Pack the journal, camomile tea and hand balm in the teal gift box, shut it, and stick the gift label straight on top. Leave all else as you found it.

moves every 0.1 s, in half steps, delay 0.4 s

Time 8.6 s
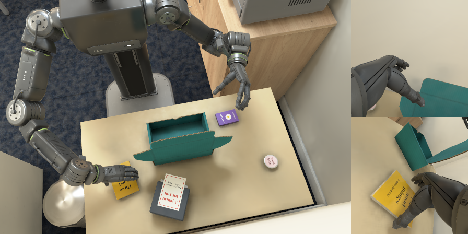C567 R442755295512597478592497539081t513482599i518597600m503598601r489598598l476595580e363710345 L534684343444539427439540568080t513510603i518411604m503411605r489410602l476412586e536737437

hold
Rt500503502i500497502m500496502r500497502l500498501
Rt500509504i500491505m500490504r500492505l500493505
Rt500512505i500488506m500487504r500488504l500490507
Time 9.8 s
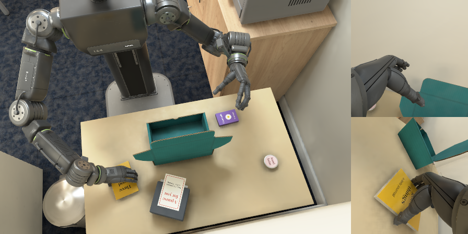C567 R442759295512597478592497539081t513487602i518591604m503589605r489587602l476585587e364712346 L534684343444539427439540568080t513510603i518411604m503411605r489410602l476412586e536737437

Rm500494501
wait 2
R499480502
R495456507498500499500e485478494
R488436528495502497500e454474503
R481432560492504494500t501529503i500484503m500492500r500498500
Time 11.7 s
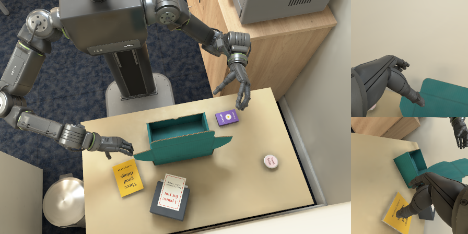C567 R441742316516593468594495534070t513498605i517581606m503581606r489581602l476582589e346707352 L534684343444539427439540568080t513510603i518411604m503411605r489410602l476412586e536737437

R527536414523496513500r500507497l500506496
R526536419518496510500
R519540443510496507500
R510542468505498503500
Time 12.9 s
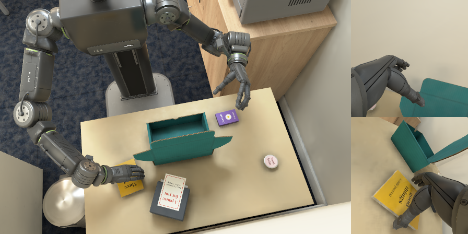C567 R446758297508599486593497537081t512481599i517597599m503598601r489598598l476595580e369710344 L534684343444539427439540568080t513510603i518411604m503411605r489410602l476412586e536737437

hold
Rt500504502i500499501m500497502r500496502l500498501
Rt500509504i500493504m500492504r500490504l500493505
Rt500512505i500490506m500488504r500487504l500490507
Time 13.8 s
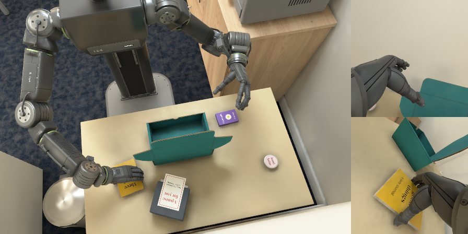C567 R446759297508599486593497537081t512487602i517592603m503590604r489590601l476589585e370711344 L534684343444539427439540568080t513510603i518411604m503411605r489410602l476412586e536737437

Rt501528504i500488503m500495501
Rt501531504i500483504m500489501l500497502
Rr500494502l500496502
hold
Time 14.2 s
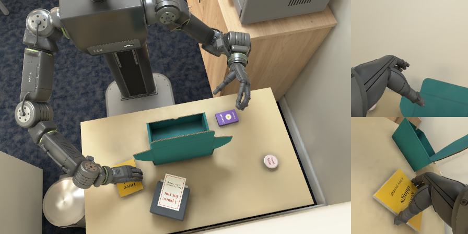C567 R446759297508599486593497537081t512488603i517590604m503589605r489588602l477585587e370711344 L534684343444539427439540568080t513510603i518411604m503411605r489410602l476412586e536737437

hold
R496480502r500496501
R493458507
R477444523497502498500e451478501
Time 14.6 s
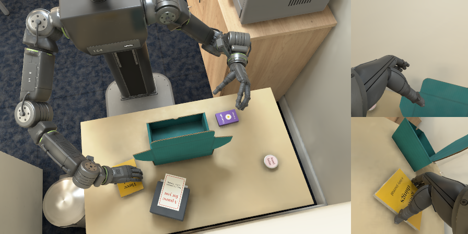C567 R446759297508599486593498537081t512489603i517589604m503588605r489589602l476582589e370711344 L534684343444539427439540568080t513510603i518411604m503411605r489410602l476412586e536737437

R461442543494502498500
R454442578492506497500
R462440605491508496500
R489440626491508496500
R519438632492510497500
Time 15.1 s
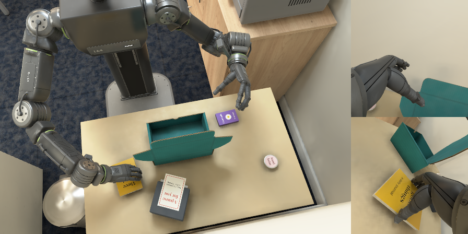C567 R445755298508599486593497536081t513490603i517589604m503588605r489589602l476582589e367709344 L535685343444539427439540568080t513510603i518411604m503411605r489410602l476412586e536737437

R553440628495510497500t499531504m501490501r501496501
R580444617498510499500
R602448599501508498500
R620454579504508498500
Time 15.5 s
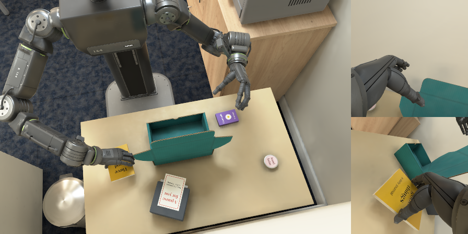C567 R440745312509598480594498533081t513490603i517589604m503588605r489589602l476582589e351706348 L534684343444539427439540568080t513510603i518411604m503411605r489410602l476412586e536737437

R633464554507508500500
R641474531509510501500e640490465
R641488502509510501500
R633502479510508500500
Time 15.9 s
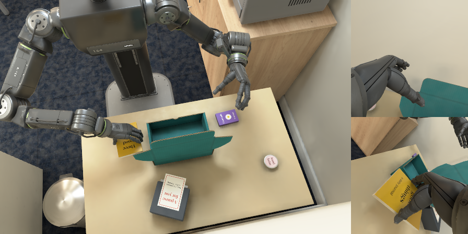C567 R450736330508597477596498527081t513489603i518589604m504589605r490589602l476582589e354705347 L534684343444539427439540568080t513510603i518411604m503411605r489410602l476412586e536737437

R607518467507508500500
R575528464506506499500
R542524473
R517516485501502498500
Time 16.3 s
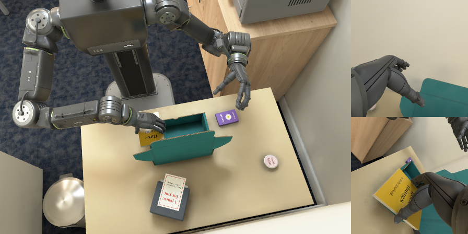C567 R472732337506598481597498522081t513489603i518589604m504589605r490589602l476582589e375704341 L535684343444539427439540568080t513510603i518411604m503411605r489410602l476412586e536737437

hold
hold
hold
hold
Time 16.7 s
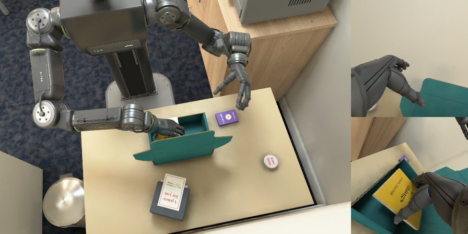C567 R487735332505599485598498519081t513489603i518589604m504589605r490589602l476582589e390705341 L535685343444539427439540568080t513510603i518411604m503411605r489410602l476412586e536737437

R497520501t498530504
R497542501
R497568501
R499582502
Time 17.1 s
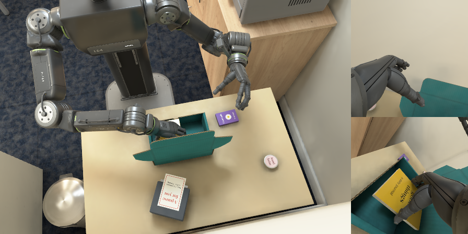C567 R488736331505599485598497518081t513489603i518589604m504589605r490589602l476582589e391705341 L535684343444539427439540568080t513510603i518411604m503411605r489410602l476412586e536737437

R499582502
R498572503
R496556502
R496542502
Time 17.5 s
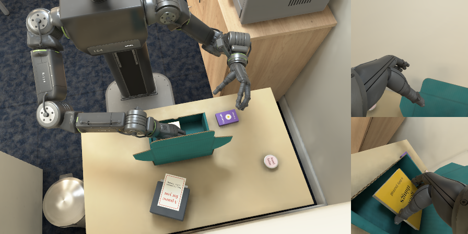C567 R488744331505599485598497518081t512489603i518589604m504589605r490589602l476582589e391708342 L535684343444539427439540568080t513510603i518411604m503411605r489410602l476412586e536737437

R497528501
R497516501t500523504i499488503m500492501r500497501
R499506502t500507502i500496501m500497500r500499500
Rt500499500i500501500m500501500r500501500
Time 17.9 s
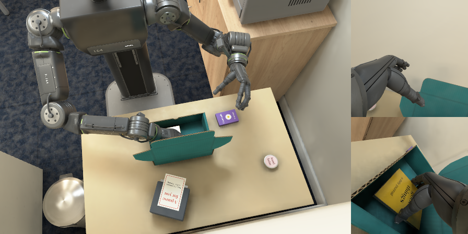C567 R488755331505599485598497518081t512489603i518589604m504589605r490589602l476582589e391714345 L535684343444539427439540568080t513510603i518411604m503411605r489410602l476412586e536737437

Rt500499500i500501499l500501499
Rt500499500i500502499m500502500r500502499l500502499
Rt500499499i500503498m500503499r500503499l500503499
Rt500495497i500506496m500506497r500505497l500506497
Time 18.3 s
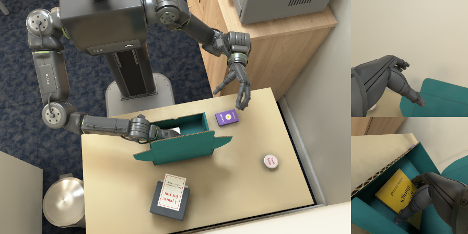C567 R488758331505599485598497518081t512488603i518590604m504589605r490589602l476582589e391715346 L535684343444539427439540568080t513510603i518411604m503411605r489410602l476412586e536737437

Rt501496497i500508494m500504497l500508495
Rt501498498i500507495l500507495
Rt501501500i500501498l500505496
Ri500498502
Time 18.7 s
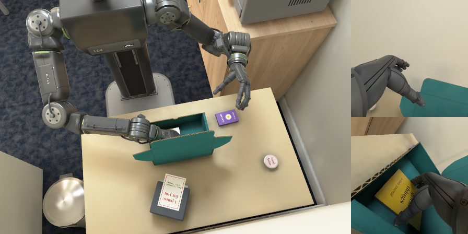C567 R488758331506599485598497518081t512486602i518591603m504592604r490592601l476585588e391715346 L535684343444539427439540568080t513510603i518411604m503411605r489410602l476412586e536737437

Ri500497502
Rl499503498
hold
Rl499503498
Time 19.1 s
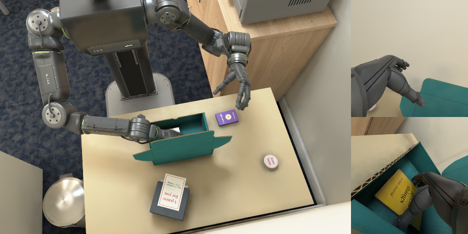C567 R488758331505599485598497518081t513484600i518597599m504595602r490595599l477590584e391715346 L535684343444539427439540568080t513510603i518411604m503411605r489410602l476412586e536737437

Rl500501499
hold
R497484501
R497458501
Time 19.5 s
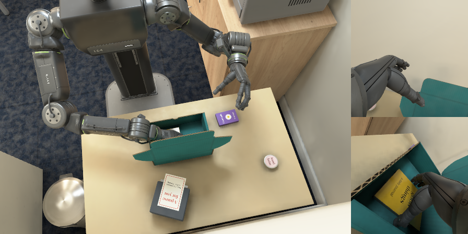C567 R488758331505599485598497518081t513484600i518595601m504595602r490595599l476593582e391715346 L535684343444539427439540568080t513510603i518411604m503411605r489410602l476412586e536737437

R499424502501502498500
R502396504506502499500e504450476
R484388506510502500500
R449396507513504499500
R407422505513504499500
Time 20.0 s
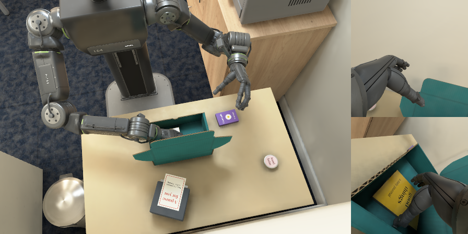C567 R488755331506599485598497518081t513484600i518595601m504595602r490595599l476593582e391715345 L535684343444539427439540568080t513510603i518411604m503411605r489410602l476412586e536737437

R375450499
R355478496503500499500
R348500493497498501500
R348520488493496503500
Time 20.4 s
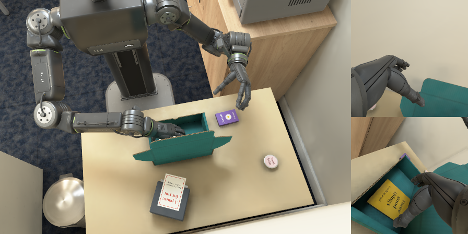C567 R485738332506599490599496516081t513484600i518595601m504595602r490595599l476593582e388707342 L535685343444539427439540568080t513510603i518411604m503411605r489410602l476412586e536737437

R354536483491496503500
R371548480491496503500
R395550480492498502500
R425542483
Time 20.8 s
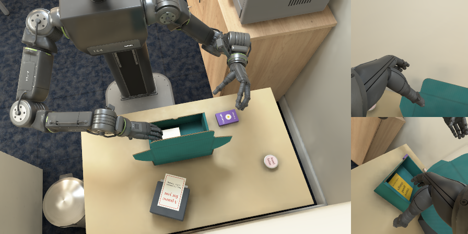C567 R463734331507599491599495516081t513484600i518595601m504595602r490595599l476593582e369707342 L534684343444539427439540568080t513510603i518411604m503411605r489410602l476412586e536737437

R456526490496500502500
hold
hold
hold
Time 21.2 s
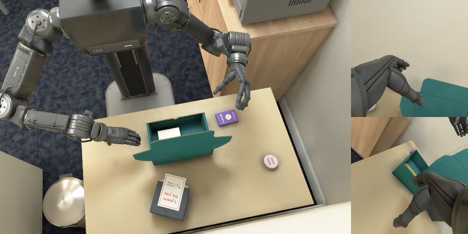C567 R443741327506599486598496518081t513484600i518595601m504595602r490595599l476593582e350708350 L534684343444539427439540568080t513510603i518411604m503411605r489410602l476412586e536737437

R499500502
hold
R499494502e499490497 L499494502
R499486502e499480497 L499486502e501486498
R499474502e499470497 L499472502e500474500
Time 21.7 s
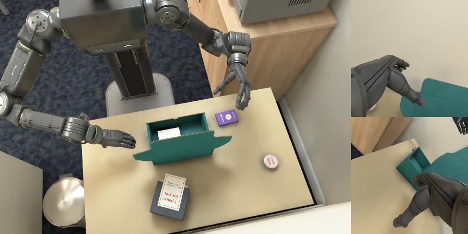C567 R439744326505599485598498518081t513484600i518595601m504595602r490595599l476593582e345708352 L534684343444539427439540568080t513510603i518411604m503411605r489410602l476412586e536737437

R499462502e501460498 L498460503e500462500
R499450502e501452498 L498448503e501452498
R499438502e501446498 L498440503e505444496
R499434502e501442498 L499434502e506440495
R499434502e501442498 L499436502e505438496
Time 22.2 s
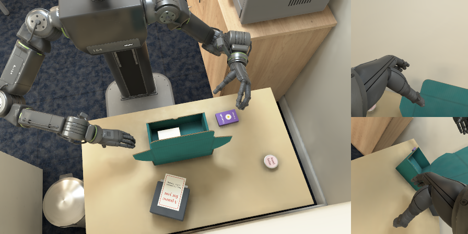C567 R439742326505599485598498518081t513484600i518595601m504595602r490595599l476593582e345706352 L535683343444539427439540568080t513510603i518411604m503411605r489410602l476412586e536735437

R499440502e501442498 L499438502e502440497
R499442502e501444498 L499442502e501442498
R499442502e501444498 L499442502e501444498
R499444502e500446500 L499444502e500446500
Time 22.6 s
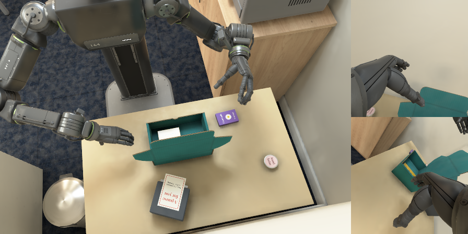C567 R439733326505599485598498518081t513484600i518595601m504595602r490595599l476593582e345698352 L534674343444539427439540568080t513510603i518411604m503411605r489410602l476412586e537726436

R499444502e500446500 L498444503e500444500
R499446502e500446500 L498446503e498446499
R499444502e500446500 L496442502e501444498
R499444502e500446500 L497444501e501446498
